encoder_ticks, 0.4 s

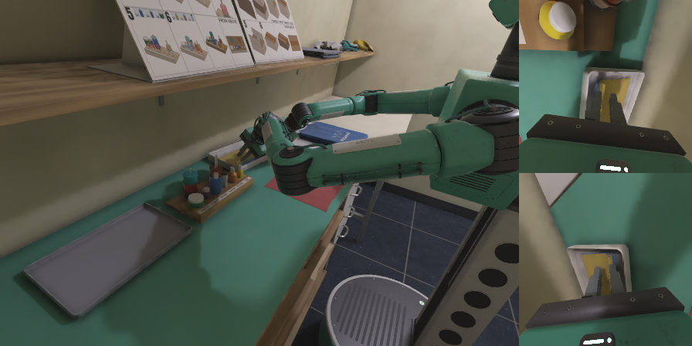R joints 71 30 -85 89 -140 72 -17, 740 -141 60, 57 -6 -82, -81 11 -57, 15. L joints 68 23 -79 80 42 -67 -35, 768 76 61, 57 -7 -82, 81 -10 57, 15. Torso joints 604. Base. Camera 231 948 546, 40 -78 -48, -86 -50 10
2855,2388,1086,3055,457,2867,1854,15,2824,2306,1153,2960,2522,1287,1645,15,604,0,0,2048

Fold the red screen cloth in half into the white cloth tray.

2878,2397,1101,3086,511,2914,1840,15,2854,2320,1152,2998,2570,1240,1647,15,604,0,0,2048
